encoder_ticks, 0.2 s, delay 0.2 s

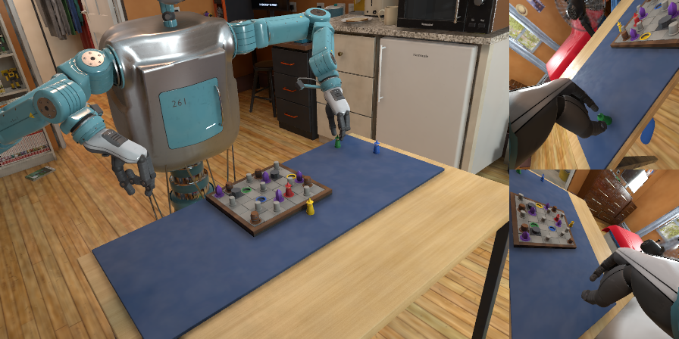R joints 64 69 -38 112 85 -72 -3, 512 -311 947, 0 0 -100, 79 62 0, 12, tips 15 28 124, 15 67 126, 7 43 74. L joints 105 88 -111 131 52 -46 44, 441 332 833, 0 0 -100, -97 24 0, 14, tips 15 -27 124, 15 -67 126, 6 -44 74. Torso joints 213. Base. Camera 1234 -482 1341, -74 47 -48, 58 81 -11
2779,2837,1619,3319,3020,1224,2016,12,15,28,124,15,67,126,7,43,74,3239,3050,781,3544,2636,1525,2548,14,15,-27,124,15,-67,126,6,-44,74,213,0,0,2048

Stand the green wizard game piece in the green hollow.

2779,2837,1619,3319,3020,1224,2016,13,15,28,124,15,67,125,7,43,74,3209,3037,766,3529,2585,1554,2581,14,15,-27,124,15,-67,125,6,-44,73,213,0,0,2048
